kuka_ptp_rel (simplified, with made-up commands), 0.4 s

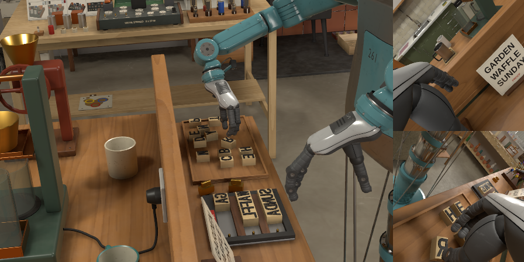R joints 23 64 -37 80 106 -77 -102, 343 -402 66, 0 0 -100, -13 99 0, 29, tips 15 25 125, 21 69 126, 4 69 126. L joints 52 84 -43 126 74 -65 28, 415 340 312, 0 0 -100, -97 26 0, 96, tips 15 12 123, 21 -106 124, 4 -106 125. Torso joints 445. Base. Camera 834 1122 853, -23 -87 -44, -96 28 -5

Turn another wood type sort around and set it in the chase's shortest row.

R: PTP_REL {A1 8.91, A2 -7.55, A3 -5.43, A4 -8.53, A5 -8.80, A6 -14.56, A7 -18.29}
R: GRIP(29.1)
L: PTP_REL {A1 0.02, A2 0.01, A3 0.00, A4 0.06, A5 -0.02, A6 -0.02, A7 0.06}
